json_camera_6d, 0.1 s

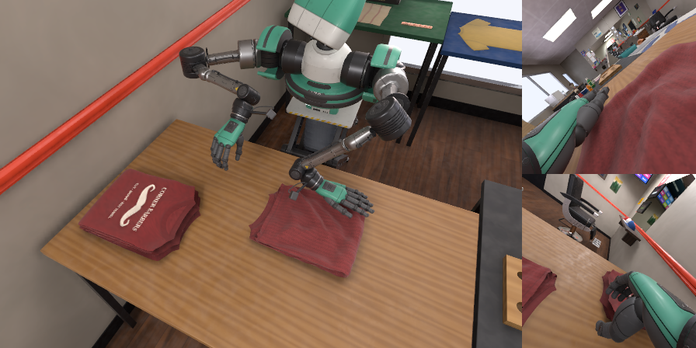R -98 -41 1076, -6 80 60, -57 47 -68, 51, tips 15 14 124, 21 80 126, 4 79 125, -12 80 122, -27 82 109. L 281 140 1137, 41 74 53, -77 -2 63, 30, tips 55 -104 74, 27 -144 97, 4 -154 102, -18 -145 97, -40 -123 85. Base. Camera 1746, -3 -67 -74
{"right": {"position": [-0.098, -0.041, 1.076], "rotation": [0.819, 0.383, -0.426, -0.570, 0.467, -0.675], "gripper": 0.051, "thumb": [0.015, 0.014, 0.124], "index": [0.021, 0.080, 0.126], "middle": [0.004, 0.079, 0.125], "ring": [-0.012, 0.080, 0.122], "little": [-0.027, 0.082, 0.109]}, "left": {"position": [0.281, 0.140, 1.137], "rotation": [-0.480, 0.669, -0.568, -0.774, -0.018, 0.632], "gripper": 0.030, "thumb": [0.055, -0.104, 0.074], "index": [0.027, -0.144, 0.097], "middle": [0.004, -0.154, 0.102], "ring": [-0.018, -0.145, 0.097], "little": [-0.040, -0.123, 0.085]}, "base": [0.000, 0.000, 0.000]}

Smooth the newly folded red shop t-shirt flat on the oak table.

{"right": {"position": [-0.098, -0.041, 1.077], "rotation": [0.819, 0.384, -0.426, -0.570, 0.468, -0.675], "gripper": 0.051, "thumb": [0.015, 0.014, 0.124], "index": [0.021, 0.080, 0.126], "middle": [0.004, 0.079, 0.125], "ring": [-0.012, 0.081, 0.122], "little": [-0.027, 0.082, 0.109]}, "left": {"position": [0.284, 0.143, 1.132], "rotation": [-0.547, 0.640, -0.539, -0.737, -0.063, 0.672], "gripper": 0.029, "thumb": [0.056, -0.104, 0.074], "index": [0.027, -0.144, 0.097], "middle": [0.004, -0.153, 0.102], "ring": [-0.017, -0.144, 0.098], "little": [-0.040, -0.123, 0.085]}, "base": [0.000, 0.000, 0.000]}
